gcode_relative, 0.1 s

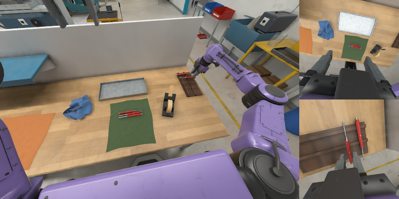R 649 -442 65, 25 14 -96, 97 -5 25, 24. L 545 144 457, 0 0 -100, 0 -100 0, 94. Base. Head -10 55. Camera 121 -13 576, 56 -10 -82, -17 -98 0

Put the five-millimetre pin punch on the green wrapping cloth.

T1 G91 G1 X1.4 Y1.0 Z-5.8
